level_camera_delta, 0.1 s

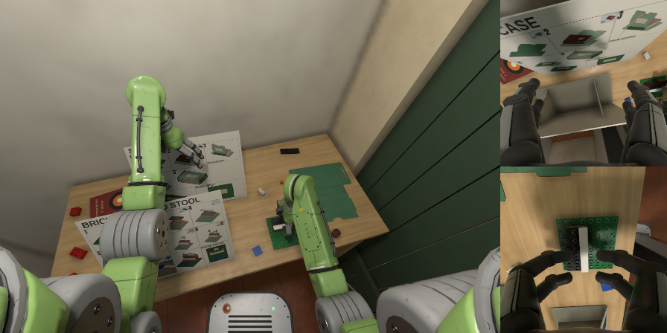R 138 785 295, 0 100 0, 19 0 -98, 31, tips 18 -22 131, 18 25 130, -18 25 131, -18 -25 131. L -234 560 415, 0 100 0, 100 0 -1, 126, tips 18 74 147, 18 -74 147, -18 -74 147, -18 74 147. Base. Head 0 55. Camera 863, 0 82 57, 100 0 0

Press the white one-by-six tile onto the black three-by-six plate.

R500509499500500500495t500501500i500495500m500495500r500505500 L500500500 B500500500 E501500
